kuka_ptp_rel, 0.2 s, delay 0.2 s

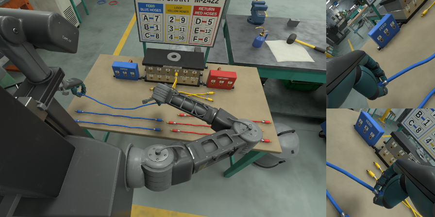R joints 64 71 -71 134 47 -71 54, 465 -228 943, 4 -7 -100, 98 20 2, 11, tips 15 30 125, 24 55 125, 6 57 126, -10 41 58. L joints 80 69 -87 122 58 -58 39, 517 233 943, 5 6 -100, -93 37 -2, 11, tips 15 -31 124, 24 -56 125, 6 -59 125, -10 -41 58. Torso joints 307. Base. Camera -86 -267 1652, 58 1 -82, 2 -100 0

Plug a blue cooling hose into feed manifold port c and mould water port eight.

R: PTP_REL {A1 0.31, A2 -0.81, A3 0.49, A4 -3.77, A5 8.67, A6 4.86, A7 -15.60}
R: GRIP(0.0)
L: PTP_REL {A1 -0.21, A2 -2.32, A3 0.73, A4 -3.31, A5 8.00, A6 2.09, A7 -12.76}
L: GRIP(0.0)
L: SET_ring({ring_x 0.0, ring_y -0.8, ring_z -1.1})
